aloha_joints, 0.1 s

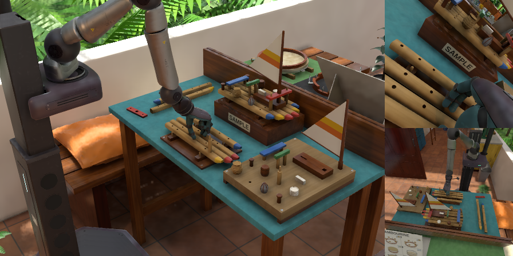R joints 48 59 5 112 -45 -27 2, 434 -236 60, 0 -3 -100, 100 -3 0, 28, tips 14 27 124, 24 69 125, 6 70 125, -10 42 56, -22 41 52. Torso joints 819. Base. Camera -477 -1471 986, 50 70 -50, 80 -59 -3
[0.835, 1.033, 0.096, 1.959, -0.785, -0.478, 0.027, 0.29, 0.014, 0.027, 0.124, 0.024, 0.069, 0.125, 0.006, 0.070, 0.125, -0.010, 0.042, 0.056, -0.022, 0.041, 0.052, 0.819, 0.000, 0.000, 0.000]

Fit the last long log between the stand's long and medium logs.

[0.841, 1.029, 0.097, 1.962, -0.790, -0.479, 0.029, 0.37, 0.015, 0.020, 0.125, 0.024, 0.071, 0.126, 0.006, 0.071, 0.125, -0.010, 0.040, 0.063, -0.022, 0.040, 0.056, 0.819, 0.000, 0.000, 0.000]
